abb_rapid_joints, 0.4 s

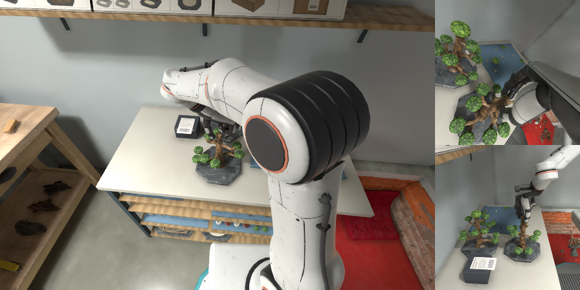R joints -33 16 101 -63 89 89, 560 169 224, -1 0 -100, 37 -93 -1, 31, tips 21 40 177, 33 92 179, 9 93 178, -14 58 91, -31 55 84. Torso joints 573. Base. Camera 19 160 786, 65 2 -76, 3 -100 0
MoveAbsJ [-33.2,16.1,101.5,-63.4,89.3,88.9], vmax, fine, tool0;
g_MoveTo 31.2;
Set_thumb [20.9,40.2,176.6];
Set_index [33.4,92.5,178.5];
Set_middle [8.9,93.0,177.7];
Set_ring [-14.4,57.7,90.7];
Set_little [-30.6,55.1,84.3];
Set_torso [572.9];
Set_base [0.0,0.0,0.0];

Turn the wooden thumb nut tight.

MoveAbsJ [-29.1,1.7,119.4,-57.5,51.8,68.8], vmax, fine, tool0;
g_MoveTo 30.7;
Set_thumb [20.3,40.7,176.6];
Set_index [33.3,92.4,178.5];
Set_middle [8.8,93.4,177.6];
Set_ring [-14.4,56.6,93.8];
Set_little [-30.0,55.2,84.3];
